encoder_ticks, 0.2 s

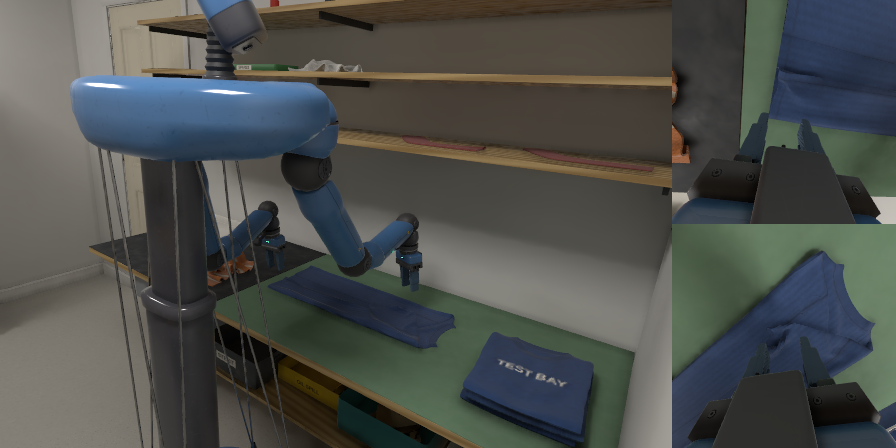R joints 2 31 72 -8 -100 28, 625 -263 112, 4 -13 -99, -53 -85 9, 45. L joints 7 7 104 6 -106 -8, 492 242 93, 10 -9 -99, -6 -99 8, 44. Torso joints 726. Base. Camera -689 -813 758, 80 53 -30, 56 -82 4
2070,2399,2869,1963,908,2368,45,2126,2130,3229,2116,844,1957,44,726,0,0,2048

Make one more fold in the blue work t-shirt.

2070,2400,2868,1963,908,2368,45,2100,2133,3224,2121,848,1967,44,726,3,5,2063
